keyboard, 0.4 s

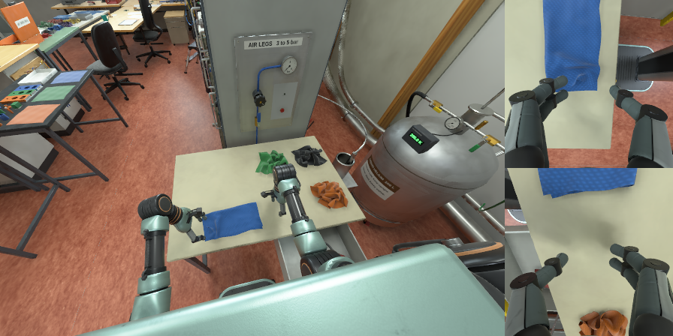R 120 745 353, 2 100 -7, -21 7 98, 62, tips 0 -40 145, 12 39 146, -12 39 146. L -204 704 239, 38 92 5, 21 -3 -98, 62, tips 0 40 146, 12 -39 147, -12 -39 147. Base. Head -12 52. Camera 1579, 0 79 61, 100 0 0

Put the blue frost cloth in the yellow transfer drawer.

R> a15 r6 w2 i1 q6 j2
